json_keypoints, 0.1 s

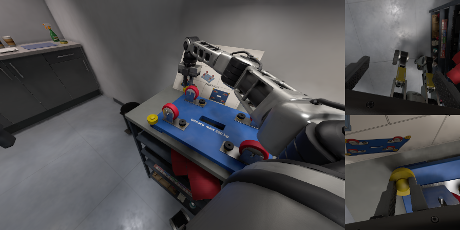R 565 -460 940, 0 0 -100, -94 -35 0, 22. L 358 179 1106, 0 0 -100, 0 -100 0, 110. Base. Head -34 42. Camera 109 -47 1261, 62 -42 -67, -56 -83 0
{"right": {"points": [565.0, -459.9, 1060.1, 584.4, -452.3, 940.0, 544.7, -467.3, 940.1]}, "left": {"points": [358.5, 179.0, 1225.6, 358.5, 113.9, 1105.6, 358.4, 243.9, 1105.5]}, "base": [0.0, 0.0, 0.000], "head": [-0.593, 0.731]}

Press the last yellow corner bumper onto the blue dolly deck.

{"right": {"points": [564.9, -459.9, 1055.1, 574.1, -456.2, 935.1, 555.0, -463.4, 935.1]}}
